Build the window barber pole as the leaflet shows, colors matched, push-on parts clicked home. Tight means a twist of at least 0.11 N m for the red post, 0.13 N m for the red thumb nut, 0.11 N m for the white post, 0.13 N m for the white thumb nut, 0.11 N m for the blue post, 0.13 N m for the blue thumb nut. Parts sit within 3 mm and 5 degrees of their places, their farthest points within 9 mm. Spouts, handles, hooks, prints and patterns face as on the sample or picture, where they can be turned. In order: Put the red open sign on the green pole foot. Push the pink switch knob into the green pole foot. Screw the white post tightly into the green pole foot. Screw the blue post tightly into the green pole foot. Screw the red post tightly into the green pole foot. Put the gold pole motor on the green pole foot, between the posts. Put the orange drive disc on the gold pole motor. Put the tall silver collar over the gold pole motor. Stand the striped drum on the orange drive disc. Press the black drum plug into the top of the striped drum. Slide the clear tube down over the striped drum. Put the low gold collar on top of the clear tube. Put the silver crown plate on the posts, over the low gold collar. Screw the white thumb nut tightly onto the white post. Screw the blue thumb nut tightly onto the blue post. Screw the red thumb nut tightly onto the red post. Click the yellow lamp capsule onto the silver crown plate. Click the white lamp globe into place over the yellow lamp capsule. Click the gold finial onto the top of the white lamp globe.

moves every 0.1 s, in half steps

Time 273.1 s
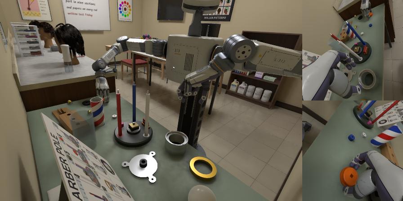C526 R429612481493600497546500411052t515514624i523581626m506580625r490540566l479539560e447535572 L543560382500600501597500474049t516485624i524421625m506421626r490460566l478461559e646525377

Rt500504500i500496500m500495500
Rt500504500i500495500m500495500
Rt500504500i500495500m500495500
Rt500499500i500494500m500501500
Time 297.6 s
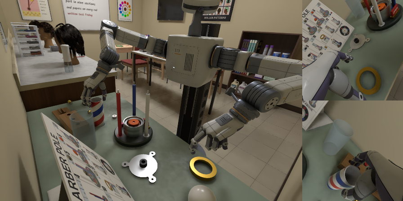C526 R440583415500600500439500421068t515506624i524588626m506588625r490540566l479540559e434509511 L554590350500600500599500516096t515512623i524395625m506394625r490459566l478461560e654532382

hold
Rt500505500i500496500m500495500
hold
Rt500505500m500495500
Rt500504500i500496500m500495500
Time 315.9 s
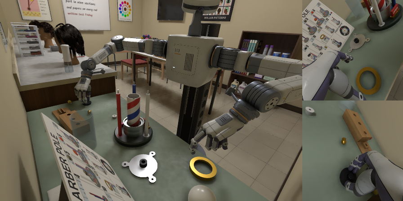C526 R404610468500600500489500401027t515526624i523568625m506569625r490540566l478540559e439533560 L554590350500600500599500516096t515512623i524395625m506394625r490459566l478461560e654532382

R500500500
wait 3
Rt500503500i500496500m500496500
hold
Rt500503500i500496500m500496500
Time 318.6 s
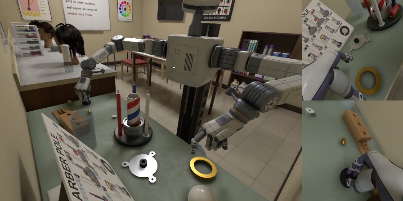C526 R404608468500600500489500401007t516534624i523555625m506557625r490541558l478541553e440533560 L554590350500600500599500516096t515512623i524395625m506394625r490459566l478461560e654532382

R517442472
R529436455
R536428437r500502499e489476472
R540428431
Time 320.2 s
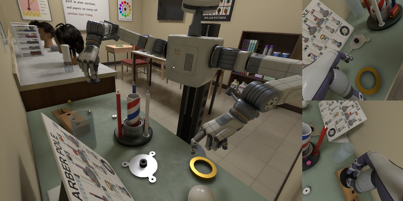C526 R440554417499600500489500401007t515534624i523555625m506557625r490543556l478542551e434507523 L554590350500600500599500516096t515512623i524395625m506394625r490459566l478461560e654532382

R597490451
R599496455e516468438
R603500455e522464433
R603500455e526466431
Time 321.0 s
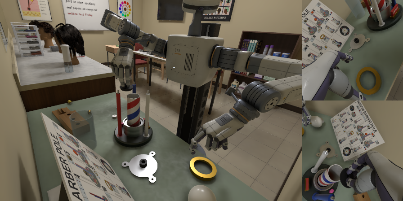C526 R478553399499600500489500401007t515534624i523555625m506557625r490543556l478542551e443496496 L554590350500600500599500516096t515512623i524395625m506394625r490459566l478461560e654532382

R540524483
R514526494
R502518500
hold
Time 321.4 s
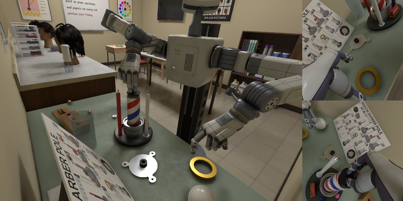C526 R486558396499600500489500401007t515534624i523555625m506557625r490543556l478542551e445496491 L554590350500600500599500516096t515512623i524395625m506394625r490459566l478461560e654532382

R500500500
hold
hold
hold
hold
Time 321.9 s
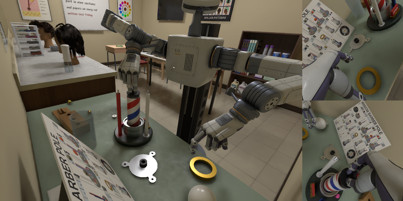C526 R486558396500600500489500401007t515534624i523555625m506557625r490543556l478542551e445497491 L554590350500600500599500516096t515512623i524395625m506394625r490459566l478461560e654532382

hold
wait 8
Rt499513496
hold
hold
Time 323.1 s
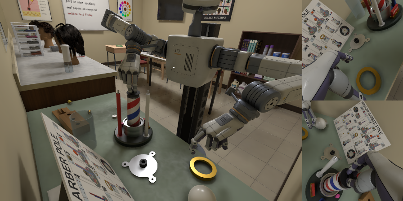C526 R486558396500600500489500401007t515534624i523555625m506557625r490543556l478542551e445497491 L554590350500600500599500516096t515512623i524395625m506394625r490459566l478461560e654532382

hold
hold
R500508504498500498500
R500516506496500498500
R500522506
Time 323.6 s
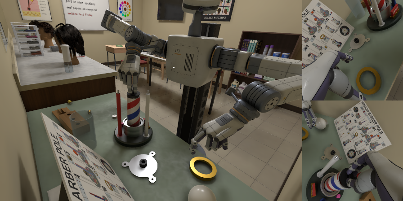C526 R486560397500600499489499401007t514534624i523555625m506557625r490543556l478542551e444498492 L554590350500600500599500516096t515512623i524395625m506394625r490459566l478461560e654532382

R500520502
R500514502
hold
hold
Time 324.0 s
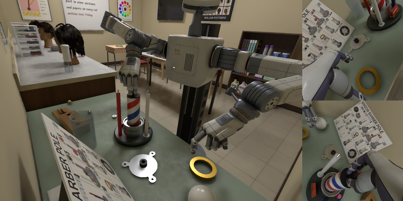C526 R486561397500600498489498401007t514534624i523555625m506557625r490543556l478542551e444499492 L555590350500600500599500516096t515512623i524395625m506394625r490459566l478461560e654532382

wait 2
Rt501512496i499495498m500494497
R498504500t500505499i499498499m500497499
Rt500499500i500501500m500501500
Rt500497500i500502500m500503500
Rt500495500i500504500m500504500
R500500500t500490500i500512500m500511500r500499502l500499501
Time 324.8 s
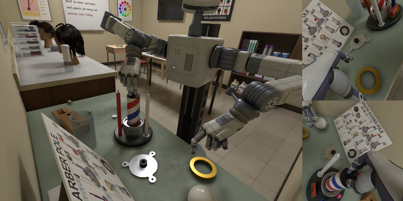C526 R486562397500600498489498401012t515532624i523558625m506560625r490543556l478542551e444499492 L554590350500600500599500516096t515512623i524395625m506394625r490459566l478461560e654532382

R500482500t500489500i500514500m500511500r500498506l501498505
R500462500t500490500i500509500m501508500r500498504l500499504e506480508
R496448504496492500500t500499500i500502500m501502500r500497504l501498504e499480522
R494450510494482500500t500503500m500499500r500498504l501498503
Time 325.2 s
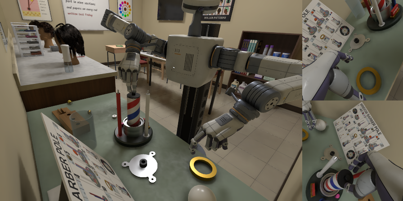C526 R486555397500600497491497400034t515521624i523570625m506570625r490541561l478540555e444496494 L554590350500600500599500516096t515512623i524395625m506394625r490459566l478461560e654532382

R490472516492472498500l501499503
R488498516490468496500m500499500
R486510516490468494500r500500502l500500501
R488510514492470496500l500500501
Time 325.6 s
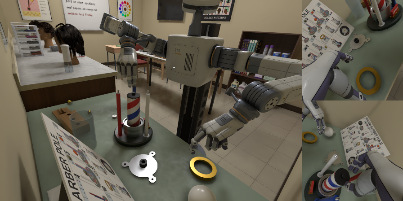C526 R483553400504600492511491401029t515525624i523569625m506569625r490539564l479539558e439501501 L554590350500600500599500516096t515512623i524395625m506394625r490459566l478461560e654532382

R492506510494478498500r500501501l500500501
R496506506496484498500r500501501
R498504504
R498502502
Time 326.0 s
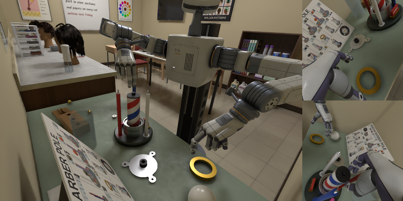C526 R482554402507599489523488404029t515525624i523569625m506569625r491540566l479539559e437506504 L554590350500600500599500516096t515512623i524395625m506394625r490459566l478461560e654532382

hold
hold
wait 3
R500500500498500500500
hold
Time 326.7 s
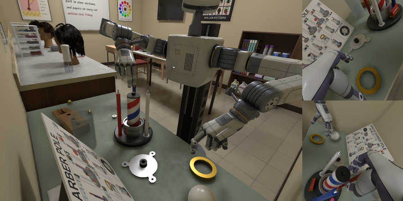C526 R482554402506599488523487404029t515525624i523569625m506569625r491540566l479539559e436506505 L554590350500600500599500516096t515512623i524395625m506394625r490459566l478461560e654532382

R500500500500500500500
hold
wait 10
R500514502
R500528502
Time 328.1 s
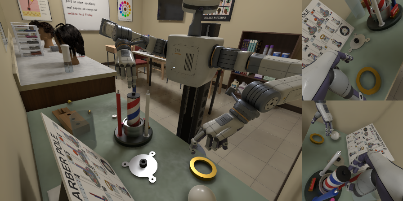C526 R482555402506599489523488404029t515525624i523569625m506569625r491540566l479539559e436507505 L554590350500600500599500516096t515512623i524395625m506394625r490459566l478461560e654532382

R500532504e498508502
R498528502e498506502
R498524504e498508502
R498524502e496510502
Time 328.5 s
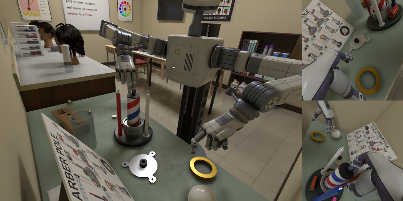C526 R482560402507599488523487404029t515525624i523569625m506569625r491540566l479539559e436508505 L554590350500600500599500516096t515512623i524395625m506394625r490459566l478461560e654532382

R498528504e496510502
R498532504e498510496
R498534502e498510496
Ri500498501e498508496
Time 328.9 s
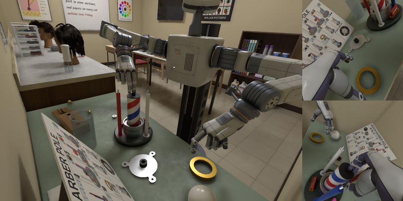C526 R482560402507599485523484404029t515525624i523569624m506569625r491540566l479539559e435509506 L555589351500600500599500516096t515512623i524395625m506394625r490459566l478461560e654532382

R498532502
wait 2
R496540504i501498501
R496546504
R496552506
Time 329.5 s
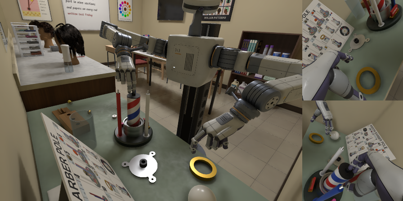C526 R482560403508598484523482404029t515525624i524569625m506569625r491540566l479539559e435510507 L555589351500600500599500516096t515512623i524395625m506394625r490459566l478461560e654532382

R496558506i500498501
R496558504
R496558504514498502500i500497501
Ri500496502
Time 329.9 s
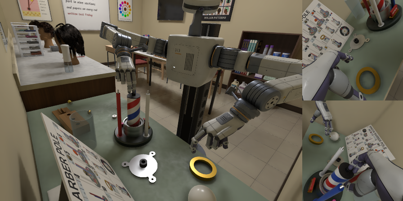C526 R482560403508598482523480405030t515525624i524570625m506569625r491540566l479539559e435511507 L555589351500600500599500516096t515512623i524395625m506394625r490459566l478461560e654532382

hold
Ri499495501
R498554502i499494500
R500536498
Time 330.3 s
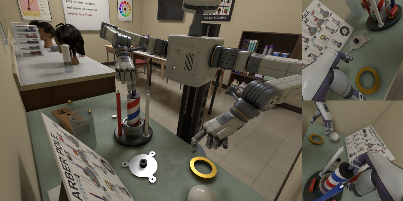C526 R482560403509598482523480405030t515525624i524571626m506569625r491540566l479539559e434511508 L555589351500600500599500516096t515512623i524395625m506394625r490459566l478461560e654532382

R500520496i500493500
R502504494
R502490496e508478486
R504474498i499497499
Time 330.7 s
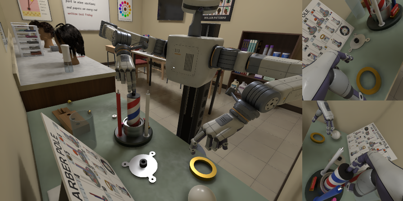C526 R482559402508599488524486404027t515525624i524564626m506569625r491540566l479539559e436509506 L554590350500600500599500516096t515512623i524395625m506394625r490459566l478461560e654532382

R502462500i500500499
R502462500i500503499
R500470500i500504499
Ri500503500
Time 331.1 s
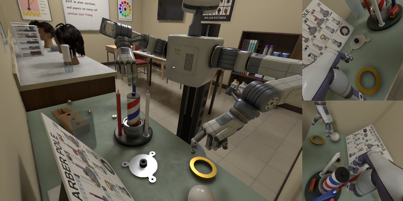C526 R482552402507599489524487404028t515525624i523567625m506569625r491540566l479539559e437506505 L554589350500600500599500516096t515512623i524395625m506394625r490459566l478461560e654532382

R500496500
hold
hold
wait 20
R484500490t500490500i500511500m500510500
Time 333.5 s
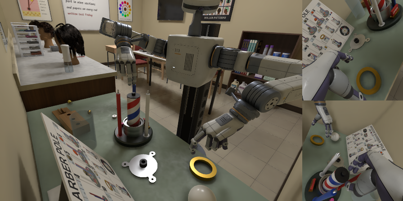C526 R482551402507599489524487404029t515525624i524568625m506569625r491540566l479539559e437506505 L554590350500600500599500516096t515512623i524395625m506394625r490459566l478461560e654532382

R467500479502498502500t500478500i500523500m500522500
R443502462504494502500t500469500i500529500m500531500
R425502452506490504500i500521500e503520466
R415508446506490504500i500512500e505522458
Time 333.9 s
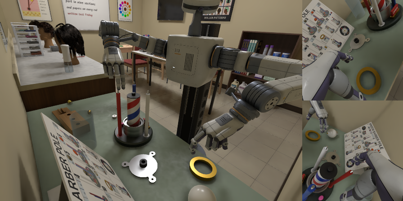C526 R470552394505600492528491405090t515494624i524599626m506600625r491540566l479539559e437509501 L554590350500600500599500516096t515512623i524395625m506394625r490459566l478461560e654532382

R415512446506490504500e507526454
R415522446506492506500e512528444
R417530448506492506500e516530440
R419538448506490506500e520536437
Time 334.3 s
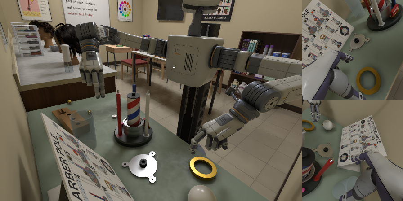C526 R453556384503600497535496406094t515492624i524602626m506601625r491540566l479539559e439515490 L554590350500600500599500516096t515512623i524395625m506394625r490459566l478461560e654532382

R423544450506490504500e526536433
R433546456504492504500
R443542462502494506500
R465536477
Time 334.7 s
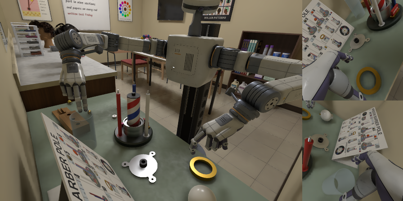C526 R440565375500600500540500408094t515492624i524601626m506601625r491540566l479539559e444522477 L554590350500600500599500516096t515512623i524395625m506394625r490459566l478461560e654532382

R484530492
R494518500500500500500
hold
hold
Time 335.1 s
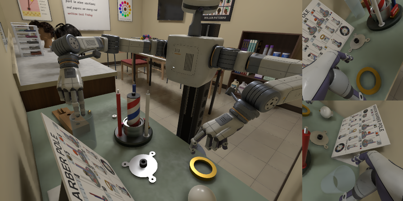C526 R439569375500600500540500409094t515492624i524601626m506601625r491540566l479539559e445525475 L554590350500600500599500516096t515512623i524395625m506394625r490459566l478461560e654532382

hold
hold
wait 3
R502516498
R502532498
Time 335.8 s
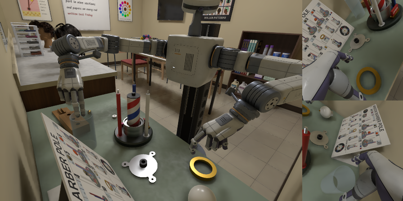C526 R439569375500600500540500408094t515492624i524601626m506601625r491540566l479539559e445525475 L554590350500600500599500516096t515512623i524395625m506394625r490459566l478461560e654532382

R500546498
R500546498
R500540500
R500530500
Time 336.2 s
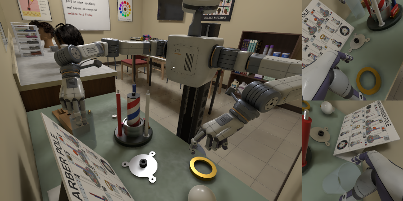C526 R439578375500600500540500408094t515492624i524601626m506601625r491540566l479539559e445530475 L554590350500600500599500516096t515512623i524395625m506394625r490459566l478461560e654532382

R500518500
hold
R500500500
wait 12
Rt500507501i500497500m500495500
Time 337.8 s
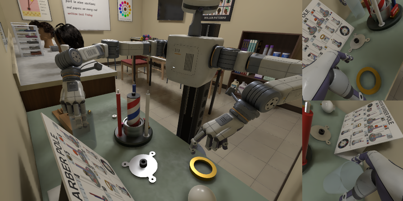C526 R439581375500600500540500408094t515492624i524601626m506601625r491540566l479539559e445531475 L554590350500600500599500516096t515512623i524395625m506394625r490459566l478461560e654532382

hold
Ri500497499m500495500
Rt500504500i500497500m500495500
Ri500496500m500495500
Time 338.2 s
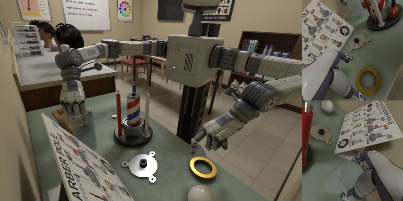C526 R439581375500600500540500408082t515499625i524597625m506595625r491540566l479539559e445531475 L554590350500600500599500516096t515512623i524395625m506394625r490459566l478461560e654532382

Rt500503500i500495500m500495500
Rt500498500m500499500
Ri500496500
Rt500503500i500499500m500498500
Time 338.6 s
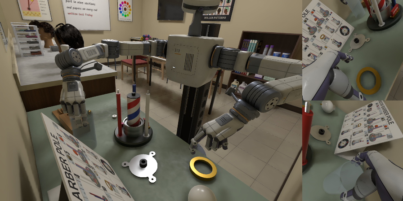C526 R439581375500600500540500408079t515498625i524592625m506593625r491540566l479539559e445531475 L554590350500600500599500516096t515512623i524395625m506394625r490459566l478461560e654532382

Rt501510501i500497501m500495500r500500498l500501499
Rt501516501i500495501m500493500r500500497l501500497
Ri499493501m500493500
Rr500500497l501500497
Rm500492499r499500497
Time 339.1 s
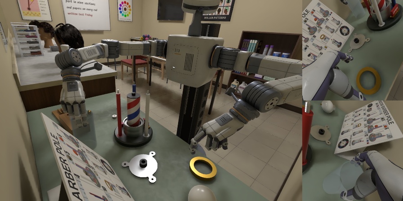C526 R439581375500600500540500408076t515501625i524592626m506592625r491540563l479539556e445531475 L554590350500600500599500516096t515512623i524395625m506394625r490459566l478461560e654532382

Rl500500498
Rt500514500i500493500r500500497l500500498
hold
R500498500m500493500r500501497l500501498
R500484500
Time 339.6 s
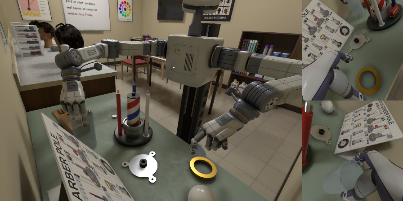C526 R439580375500600500540500408076t515501625i524591626m506591625r490540558l479540553e445531475 L554590350500600500599500516096t515512623i524395625m506394625r490459566l478461560e654532382

R502464500e502472500
R506442508r500501499l500501499e496460512 Le498496500
R513426520
R519410533
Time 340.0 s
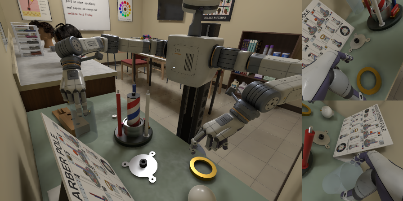C526 R441568377500600500540500408076t515501625i524591626m506592625r490541557l478541552e444525477 L554589350500600500599500516096t515512623i524395625m506394625r490459566l478461560e654532382

R523404539r499501499l500501499
R523398541
R525400541e493442538
R525398541
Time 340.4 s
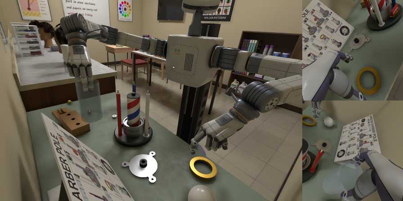C526 R445548385500600500540500408076t515501625i524591626m506592625r490542556l478542551e441514485 L554590350500600500599500516096t515512623i524395625m506394625r490459566l478461560e654532382

R525398541
R525400541
R525400541
R529400541e509448526
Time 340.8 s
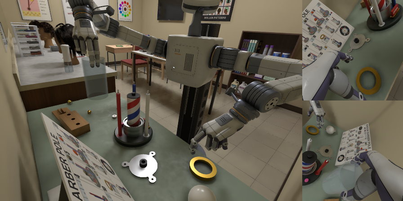C526 R450528394500600500540500408076t515501625i524591626m506592625r490542556l478542551e441505492 L554590350500600500599500516096t515512623i524395625m506394625r490459566l478461560e654532382

R535404539e513446522
R555420532
R577442522
R596476509
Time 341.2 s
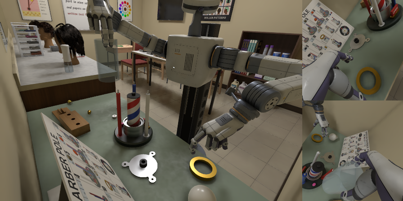C526 R463513399500600500540500408076t515501625i524591626m506592625r490542556l478542551e444496496 L554590350500600500599500516096t515512623i524395625m506394625r490459566l478461560e654532382

R602504497
R602528489e512486488
R592538487500500500500
R566550490
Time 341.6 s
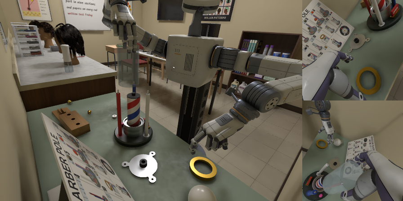C526 R481518398499600500540500408076t515501625i524591626m506592625r490542556l478542551e446493494 L554590350500600500599500516096t515512623i524395625m506394625r490459566l478461560e654532382

R540562495
R516570498
R504574500e486522504
R500574500e486524504
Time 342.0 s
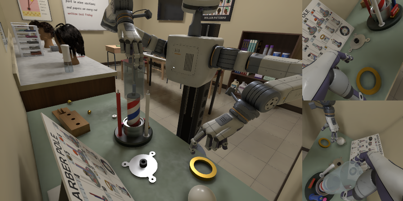C526 R486533397500600500540500408076t515501625i524591626m506592625r490542556l478542551e444497493 L554590350500600500599500516096t515512623i524395625m506394625r490459566l478461560e654532382

R500572500e488522504
R500572500
R498572500
R498574500
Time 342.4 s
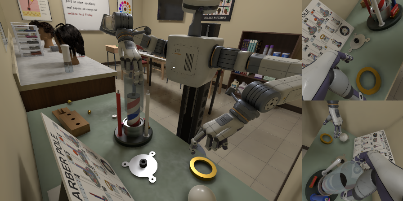C526 R486548397500600500540500408076t515501625i524591626m506592625r490542556l478542551e442502493 L554590350500600500599500516096t515512623i524395625m506394625r490459566l478461560e654532382

R498570500
R500560502
R500544500e496512498
R500524500
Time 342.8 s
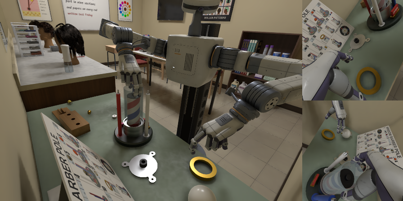C526 R486560397500600500540500408076t515501625i524591626m506592625r490542556l478542551e440507493 L554590350500600500599500516096t515512623i524395625m506394625r490459566l478461560e654532382

hold
hold
hold
hold
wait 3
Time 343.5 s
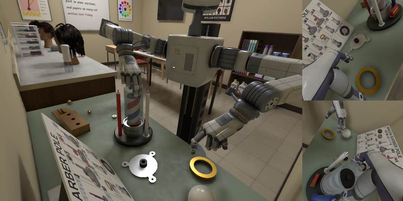C526 R486560397500600500540500408076t515501625i524591626m506592625r490542556l478542551e440507493 L554590350500600500599500516096t515512623i524395625m506394625r490459566l478461560e654531382

hold
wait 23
R500510502
R502518502498500502500
R500524502
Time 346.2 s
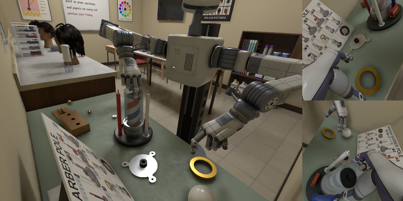C526 R486562397499600499540500408076t515501625i524591626m506592625r490542556l478542551e440508493 L554590350500600500599500516096t515512623i524395625m506394625r490459566l478461560e654531382

R500518500
R500512500
hold
hold
hold
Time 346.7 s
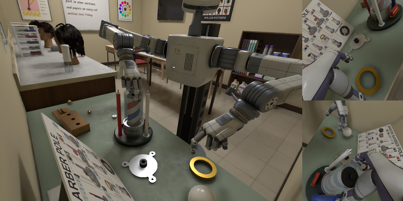C526 R486564397499600499540500408076t515501624i524591626m506592625r490542556l478542551e439509493 L554590350500600500599500516096t515512623i524395625m506394625r490459566l478461560e654531382

hold
hold
R500502500
hold
hold
hold
hold
hold
Rt500514501i498494501m501493500r500501499
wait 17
Ri500494500m500493499 L500502500
R498504500t500506501i500497500m500497500 L498510500500504500500
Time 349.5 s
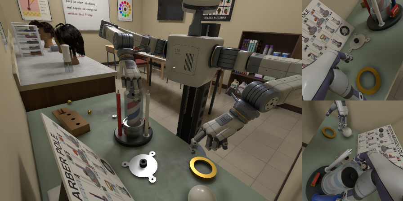C526 R486564397499600499540500408076t514501625i523592626m507592625r490543556l478542551e439509493 L554590350500600500599500516096t515512623i524395625m506394625r490459566l478461560e654531382

Rt500499500i500501500m500501500 L498522498500510500500
Rt500498500i500503500m500503500 L498536498500514500500
R498500498t500496500i500505500m500505500 L500544498500514500500
R498478498500500502500t500493500i500507500m500509500r500498502l500499502 L500540500
